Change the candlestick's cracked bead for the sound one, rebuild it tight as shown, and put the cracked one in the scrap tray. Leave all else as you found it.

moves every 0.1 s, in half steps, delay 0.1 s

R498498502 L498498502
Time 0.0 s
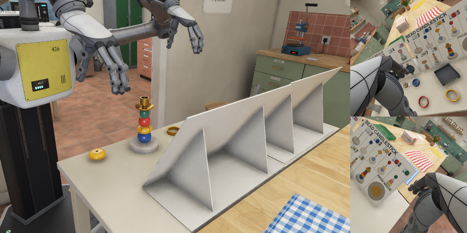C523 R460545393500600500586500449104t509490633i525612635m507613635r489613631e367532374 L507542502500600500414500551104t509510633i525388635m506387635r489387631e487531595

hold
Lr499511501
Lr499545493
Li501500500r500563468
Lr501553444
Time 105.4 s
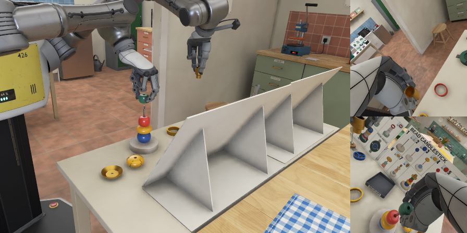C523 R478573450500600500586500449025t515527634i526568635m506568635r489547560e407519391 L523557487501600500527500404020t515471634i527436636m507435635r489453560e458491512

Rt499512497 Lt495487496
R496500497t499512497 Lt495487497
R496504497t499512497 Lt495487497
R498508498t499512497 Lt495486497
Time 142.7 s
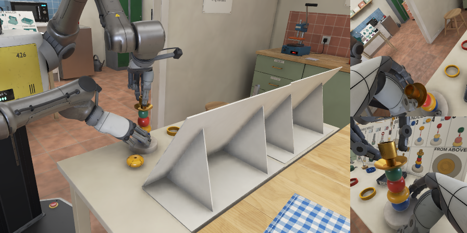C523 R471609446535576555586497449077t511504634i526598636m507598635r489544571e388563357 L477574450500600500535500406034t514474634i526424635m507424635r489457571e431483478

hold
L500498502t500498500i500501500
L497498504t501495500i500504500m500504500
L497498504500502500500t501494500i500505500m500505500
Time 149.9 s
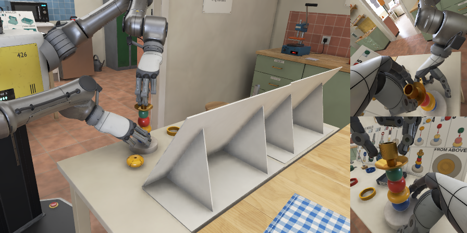C523 R471609446535576554586497449078t511504634i526598636m506598635r489544571e388563357 L478575450499600501499499600034t514474634i526424636m507424635r489456571e458494554

R498514500m496501501 L496500501500444498500e461450475
R498514500 L494500501500436498500e503506505
L498500500498424498500e538546516
L502498498496414497500e539542494
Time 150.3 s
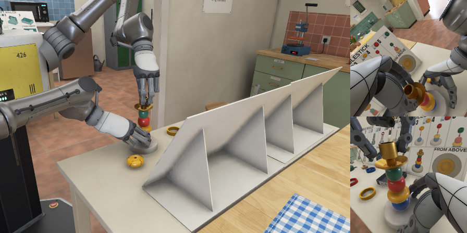C523 R471609446535576555586497449078t511504634i526598636m507599635r489544571e388563357 L477575450500600502456498590034t514474634i526424636m507424635r489456571e451485551

L500498498498406500500
R496512499 L496500497500400500500
L494498497500398498500e481456392
L496500497502396498500
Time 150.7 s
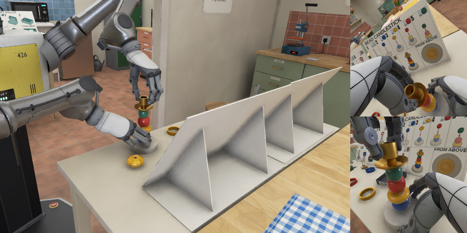C523 R471609446535576554586497449077t511504634i526598636m507598635r489544571e388563357 L478574450499600499409500541034t514474634i526424636m507424635r489456571e455487544

L498500500502396500500e468462373
L498500500502396500500
L496498499504396501500
L496500499504396501500
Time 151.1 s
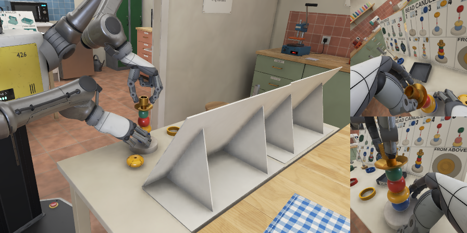C523 R471609446535576555586497449077t511504634i526598636m507598635r489544571e388563357 L478574450500600498406500466034t514474634i526424636m507424635r489456571e449480520

Rm496501502 L496500499502396500500e481510404
L496500501502396502500e476512409
L494500501502396502500
L494502501502396502500e468516412
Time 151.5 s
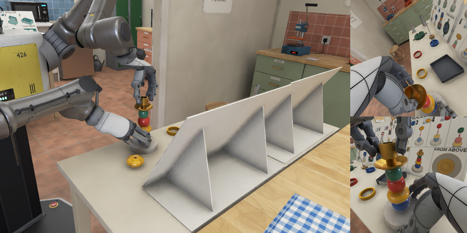C523 R471609446535576554586497449077t511504634i526598636m507598635r489544571e388563357 L478574450501600499457500410034t514474634i526424636m507424635r489456571e444480501

L498504502503396505500e430508381
L497498495500412502500e424512384
R498510500 L497494493498452500500e458512432
R498510502
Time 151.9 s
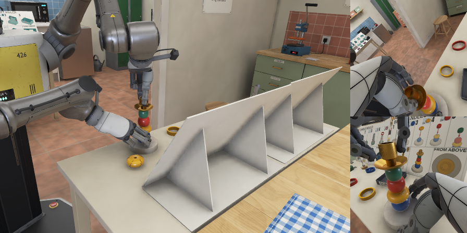C523 R471609446535576555586497449077t511504634i526598636m507598636r489544571e388563357 L477575450500600500528500404034t514475634i526424636m507424635r489456571e433482481

R500512502
Rm495502500
L498500500500500500500
R498514502 Lt500499500i500502500m500501500
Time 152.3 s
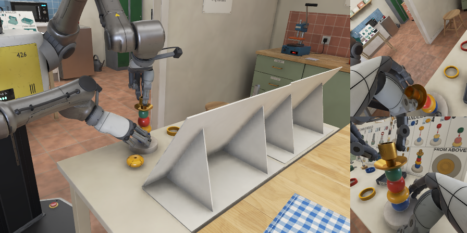C523 R471609446535576555586497449077t511504634i526598636m507598636r489544571e388563357 L477574450500600500534500406034t514475634i526424636m507424635r489456571e431482479

L500500500t501495500i500506500m500504500
L500502502500502500500i500506500m500505500
Lt501495500i500506500m500505500
L500500502500502500500t500501500i500506500m500505500
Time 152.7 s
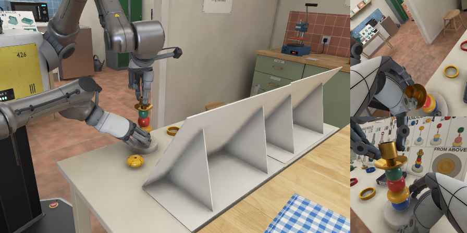C523 R471609446535576555586497449078t511504634i526598636m507598635r489544571e388563357 L477575450500600500533500406026t515472634i526430636m507429635r489456571e431482478

Rm494501501 L500500502500504500500i500506500m500505500
L500500502i500502499m500505500e510506504
L500500500500502500500t500499500m500505500
L500500500500502500500m500502500
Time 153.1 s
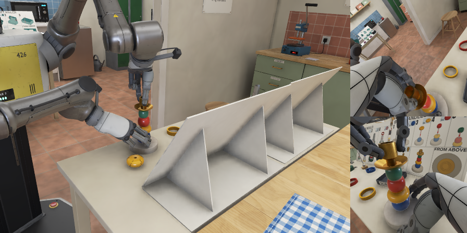C523 R471609446535576555586497449078t511504634i526598636m507598635r489544571e388563357 L477575450500600500532500405023t515473634i526434636m507434635r489456571e431482479

L500500500500504500500t501493499i499506499m500502499r500500499
Lt501488498i499508499m500504498r500500497
L500500500500506500500t501488497e513504508
Rm495500502 L500500500500514500500t501489497i499507498m499505498r500500497e516502515
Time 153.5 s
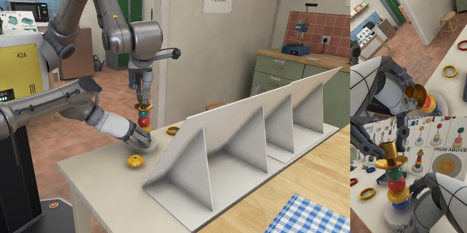C523 R471609446535576555586497449078t511504634i526598636m507598635r489544571e388563357 L477575450500600500529500404021t515471635i526435636m507435636r489456569e432482480

L502500502500544502500t501490497r500500497e526494537
L502500502500580500500t501489497r500500497e527484557
Rm495500501 L502500502498600500500t501488497i498508497r500500497
L500498500498604500500t501486497m500505498r500499497
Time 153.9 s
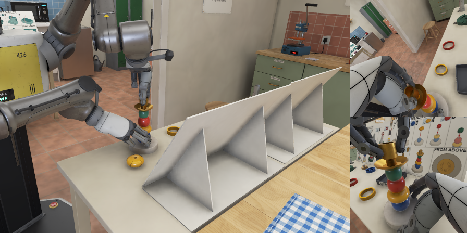C523 R471609446535576555586497449077t511504634i526598636m507598636r489544571e388563357 L478575450500600501488501401020t515471634i526435636m506435635r489456566e435478490

L500498500500604500500t501485496i498508497m500506497r500499497
R498512502 L500500500500606500500t501485496r500499497e510476577
L500500500500606500500t501485496i499509497e546496605
L498500500498606500500t500486496r500499498e578526630
